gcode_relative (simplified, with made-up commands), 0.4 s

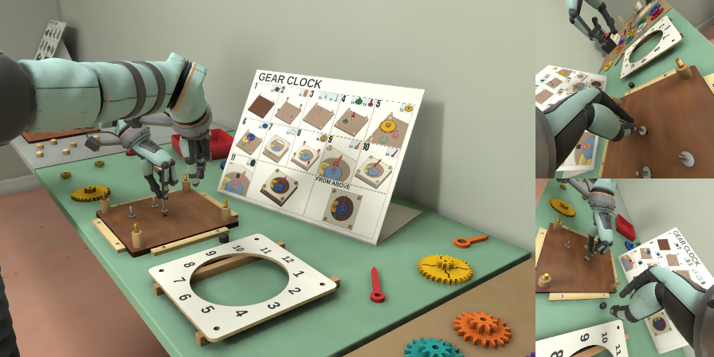R 489 -315 151, 0 0 -100, 68 73 0, 10, tips 13 24 105, 12 55 106, 6 36 62. L 488 -147 62, 6 -7 -100, -54 84 -9, 0, tips 13 -30 104, 14 -43 106, 5 -37 57. Base. Camera 132 -1080 461, 51 78 -36, 83 -55 -2

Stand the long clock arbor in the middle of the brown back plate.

T1 G91 G1 X-0.5 Y-0.3 Z0.0
T2 G91 G1 X0.9 Y-0.3 Z-4.4
